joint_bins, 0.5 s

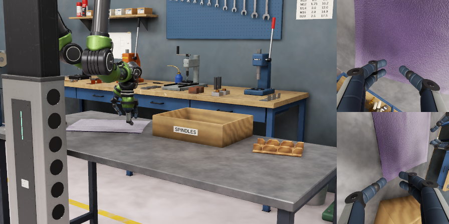R joints -23 -22 106 0 -87 -4, 361 -98 74, 53 26 -80, 72 36 59, 26, tips 0 -22 145, 12 21 147, -12 21 147. L joints -23 17 64 -22 -109 -28, 512 90 66, 14 0 -99, -62 78 -9, 27, tips 0 22 146, 12 -22 147, -12 -22 147. Torso joints 839. Base. Camera -1140 -1418 458, 79 58 -17, 59 -80 0

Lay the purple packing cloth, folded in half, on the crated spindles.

120 133 129 134 114 150 96 128 119 128 128 137 128 128 138 128 131 125 132 126 128 122 92 128 138 128 128 119 128 128 120 128 128 128 128 128
